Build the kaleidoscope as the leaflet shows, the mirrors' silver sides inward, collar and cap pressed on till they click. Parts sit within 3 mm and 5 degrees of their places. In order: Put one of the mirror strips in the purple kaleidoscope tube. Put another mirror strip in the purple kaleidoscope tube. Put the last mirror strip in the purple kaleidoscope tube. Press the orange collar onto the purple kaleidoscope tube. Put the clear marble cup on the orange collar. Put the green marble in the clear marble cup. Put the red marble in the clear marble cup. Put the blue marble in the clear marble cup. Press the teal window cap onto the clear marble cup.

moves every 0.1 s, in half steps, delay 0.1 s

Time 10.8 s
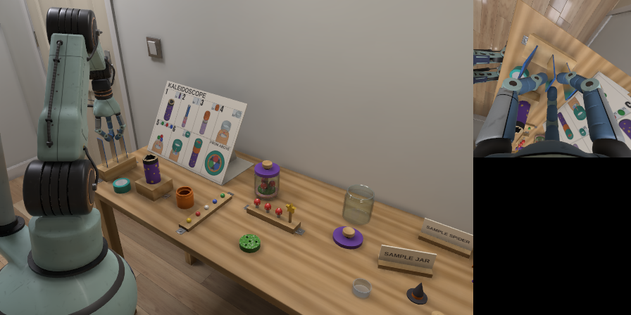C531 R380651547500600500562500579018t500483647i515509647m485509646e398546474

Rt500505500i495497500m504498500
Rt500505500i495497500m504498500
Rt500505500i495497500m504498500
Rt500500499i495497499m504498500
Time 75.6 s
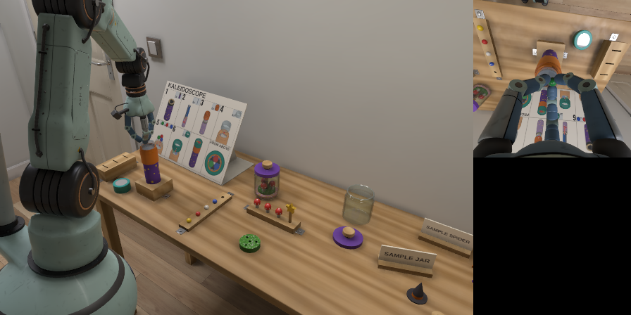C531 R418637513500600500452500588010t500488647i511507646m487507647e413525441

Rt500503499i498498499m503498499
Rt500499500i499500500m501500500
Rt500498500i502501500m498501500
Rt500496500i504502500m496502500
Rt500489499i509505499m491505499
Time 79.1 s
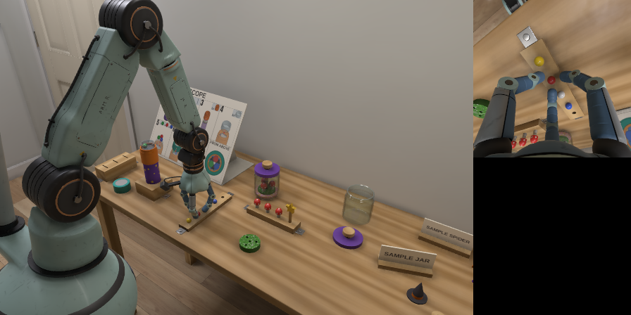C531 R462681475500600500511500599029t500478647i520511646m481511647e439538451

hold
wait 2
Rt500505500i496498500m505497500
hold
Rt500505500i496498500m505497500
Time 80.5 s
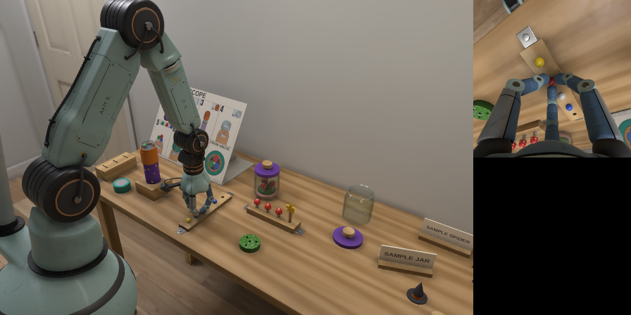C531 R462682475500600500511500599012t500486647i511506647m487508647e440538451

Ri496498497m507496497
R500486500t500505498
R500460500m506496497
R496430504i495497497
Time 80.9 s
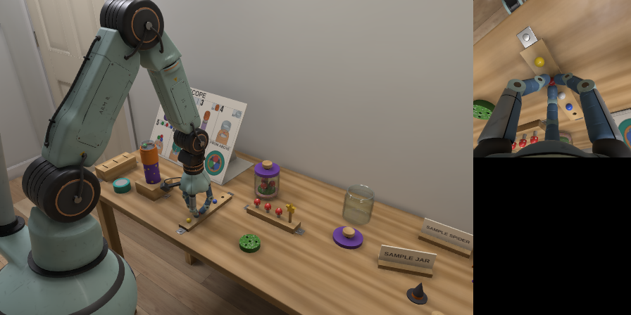C531 R462680475500600500511500599010t500488647i511506647m488508647e439538451

R491402510m506495497
R480390519500498500500t500505498i494497497m506495496
R468386533500496500500m507494496
R453396546499494501500t500506497i493496496m508494495
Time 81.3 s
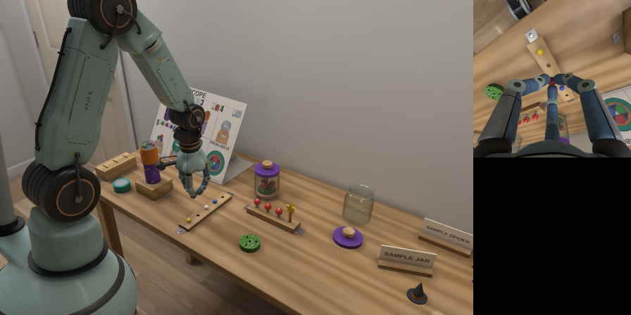C531 R460661477500600501511499599010t500487647i511506646m488507647e428527439

R441410560
R431426570499496501500
R422442578500494500500
R417450584
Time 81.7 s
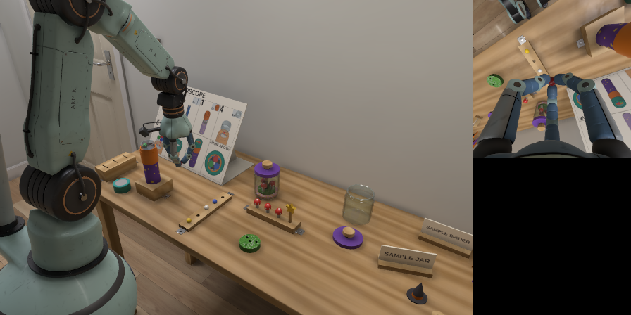C531 R448641489500600500507500600009t500488647i510506646m488507647e417522430

R415456585501496501500
R419470581500496503500
R420488576500496503500
R442512558
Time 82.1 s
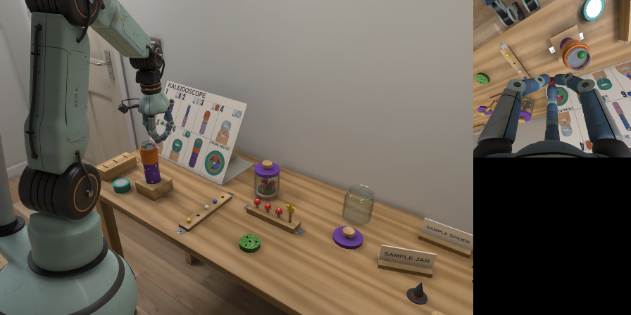C531 R430631507501600500504500600009t500488647i510506646m488507647e415523435

R470532530
R491534510
R499520501
hold
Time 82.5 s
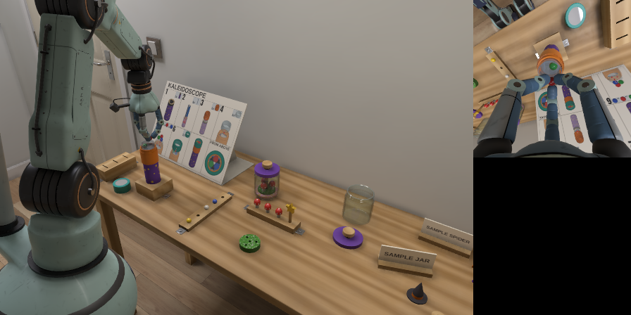C531 R422636515500600500503500600009t500488647i510506646m488507647e414526443

hold
hold
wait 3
Rt500503498i497498498m504497498
Rt500501500i499500500m501500500
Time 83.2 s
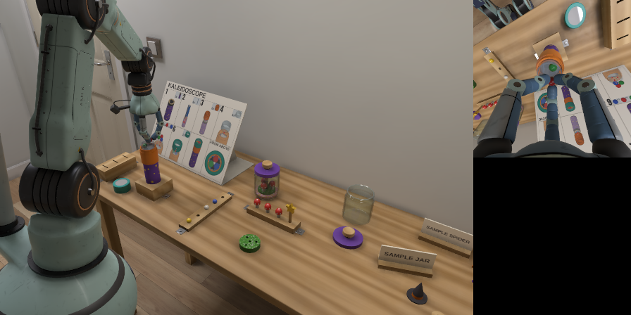C531 R422637515500600500503500600009t500488647i511506646m488507647e414526443

Rt500498500i502501500m498501500
Rt500496500i504502500m496502500
Rt500490499i508505499m492504499
Ri508505500
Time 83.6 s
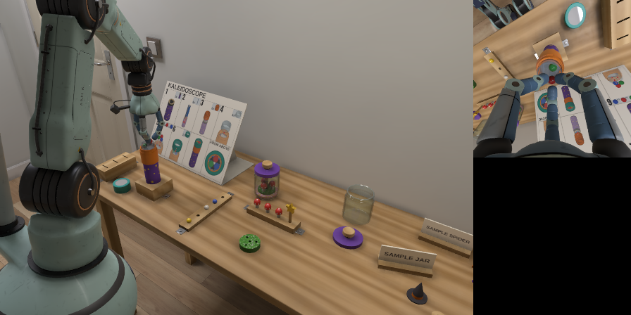C531 R422637515500600500503500600015t500484647i513507646m486509647e414526443

Rt500494500m495502500
Rt500499500i502502501m498501500
hold
hold
R505474497
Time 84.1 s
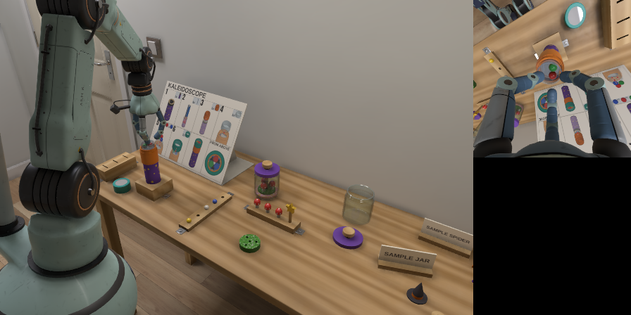C531 R422637515500600500503500600029t500477646i519512647m480511647e414526443

R518452492500498500500
R554474476500492500500
R588516459500484500500
R608542452500480500500
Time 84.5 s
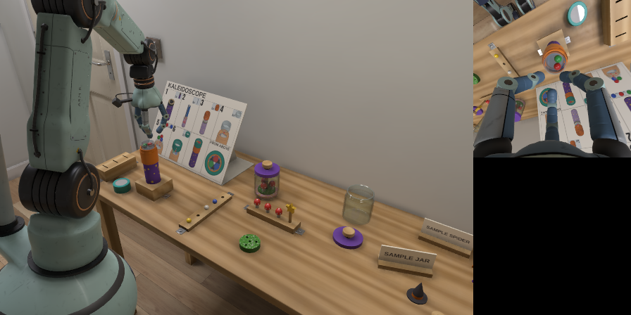C531 R427631512500600500500500600029t500478646i519512647m480511647e415524439

R612552450499476499500
R606556450499476499500
R606560450499476499500
R601568454501476499500
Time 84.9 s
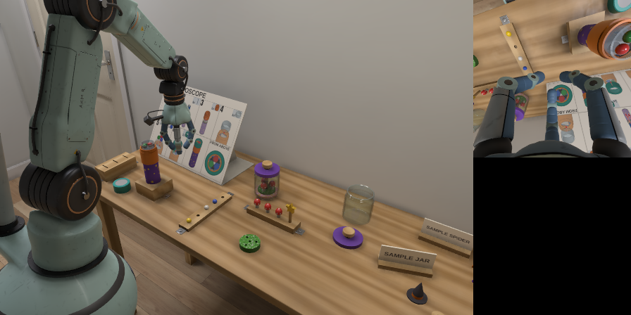C531 R451641501499600500484500599029t500478646i519512647m480511647e421526440

R591582458501476499500
R572598468500478497500
R555614474499480499500
R532608486499486499500
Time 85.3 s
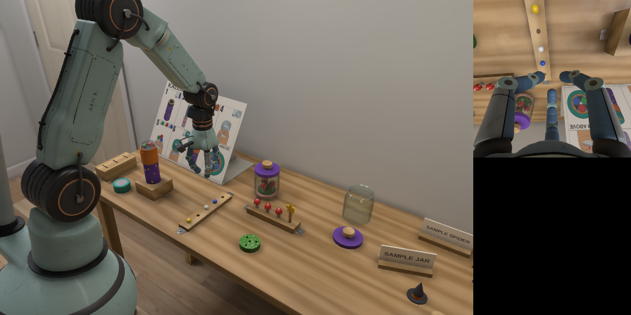C531 R470658492499600500467499594029t500478646i519512647m480511647e433532446

R514592494500492497500
R503570497
R500548500
R500526500
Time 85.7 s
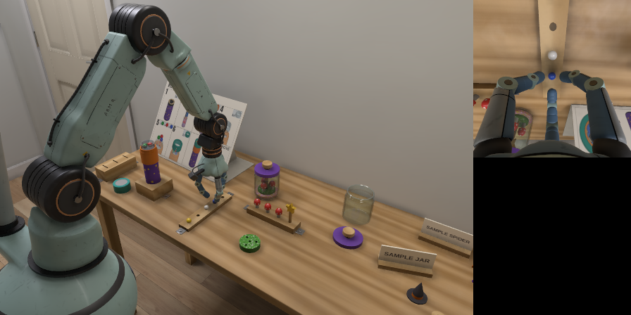C531 R474678490500600500460500592029t500478646i519512647m480511647e443543456

hold
hold
hold
hold
Rt500504500i495497500m504498500
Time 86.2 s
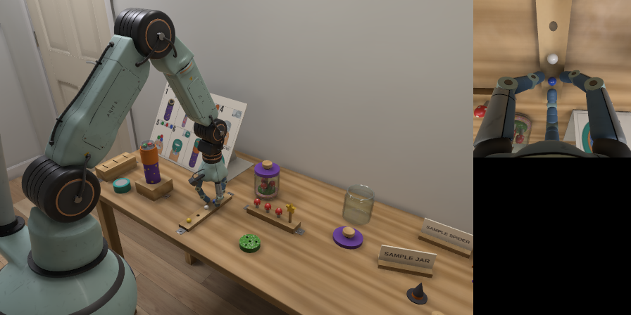C531 R474682490500600500460500592029t500478646i519512647m480511647e444545457

hold
Rt500504500i495497500m504498500
Rt500504500i495497500m504497500
Rt500504500i495497500m504497500
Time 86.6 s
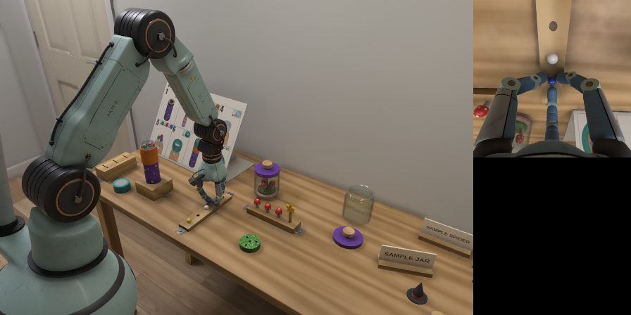C531 R474681490500600500460500592020t500482646i514509647m484510647e444545457

Rt500504500i495497500m504497500
Rt500504500i495497499m505498500
Rt500504500i499499499m505498500
Rt500501500i497498498m502499499
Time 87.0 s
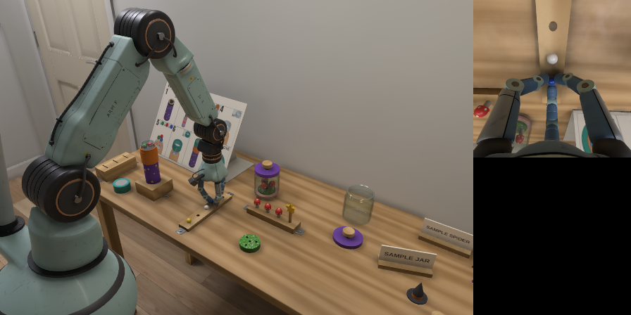C531 R474681490500600500460500592011t500486647i511507648m487507647e444545457

Rt500504498i492495496m506496496
R500488500t500503498i492495496m505497496
R500462500i493496497
R493432502i494497497
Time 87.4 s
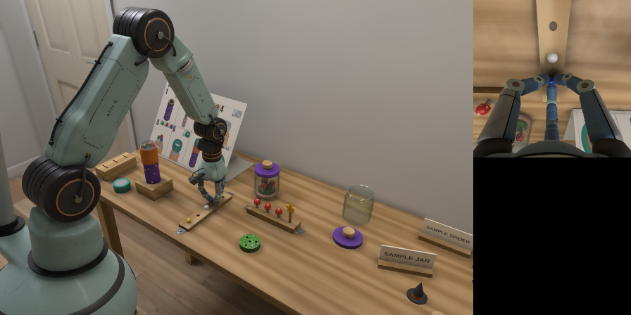C531 R474679490500600500460500592010t500486647i510506647m488506646e444544457

R482406505500498500500m505498498
R467394513500496500500t500504498
R450398520i493496497
R431408526499496501500t500505498m507497497
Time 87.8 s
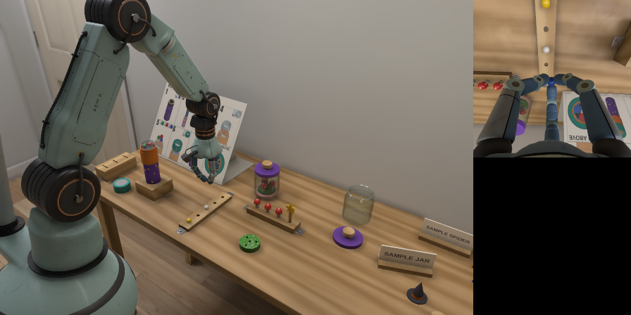C531 R469659492501600500459500591010t500486646i510506647m488506646e434534448

R415422531499494501500i492495496
R406434536
R399440538501496501500
R399444538501494501500
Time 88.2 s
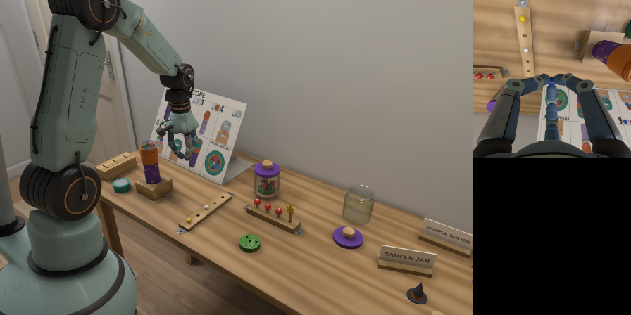C531 R450643499501600500456500590010t500486646i510506647m488506646e422526439

R396444538
R399456538499496501500
R406476536
R429502528500498503500
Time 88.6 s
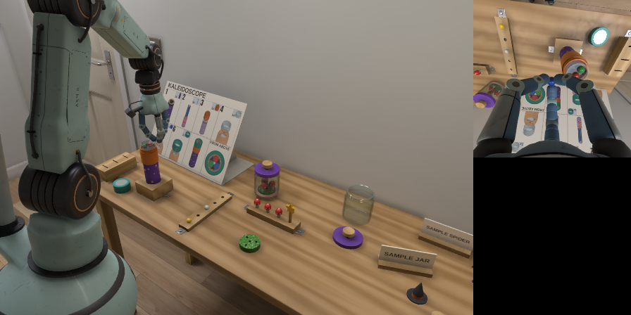C531 R429632507501600500453501588010t500486646i510506647m488506646e415523435

R464528513
R490532505i494496496m506497497
R499520501t500503498i495497497m504498498
hold
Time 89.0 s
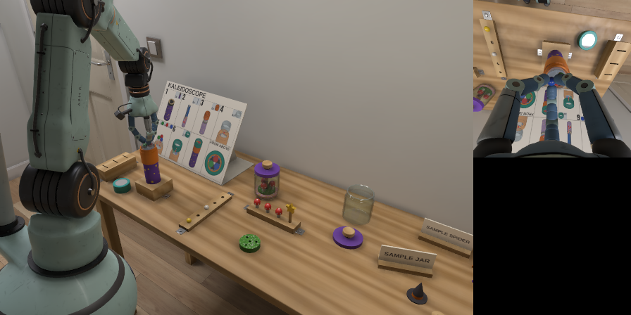C531 R422636510500600500453500588010t500486646i510506647m488506646e414524439

hold
hold
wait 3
R500500503
hold
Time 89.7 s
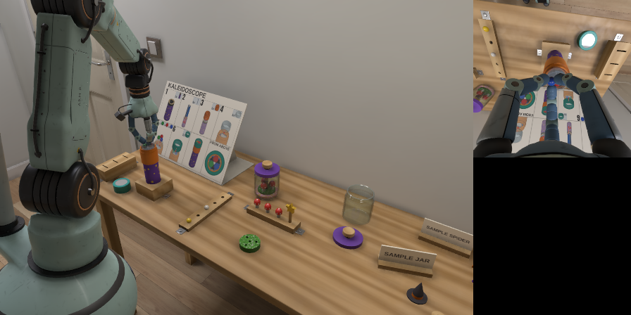C531 R421637510500600500453500588010t500486646i510506647m488506647e414525439

hold
hold
Rt500502499i497498499m502499499
Rt500501500i499500500m501500500
Rt500498500i502501500m498501500
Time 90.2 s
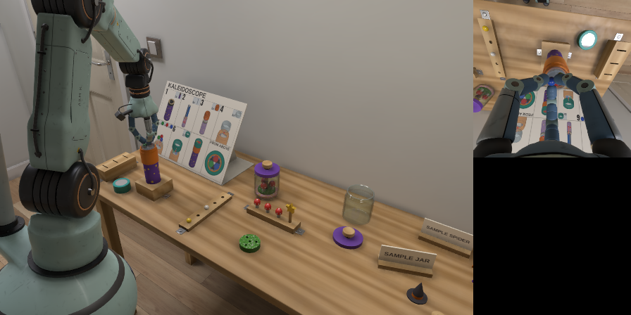C531 R422637510500600500453500588011t500486646i511506647m488506647e414525440

Rt500496500i504502500m496502500
Rt500491500i510505499m493504500
Rt500493500i509505499m494504500
Rt500496500i506503499
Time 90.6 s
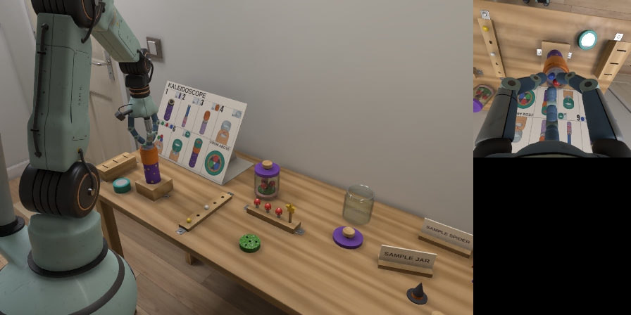C531 R422637510500600500453500588022t500480646i516509647m483509647e414525440

Ri502501500
hold
hold
R496476502t500488500i510506500m490506500
R487460502500498500500t500476500i520512500m480512500
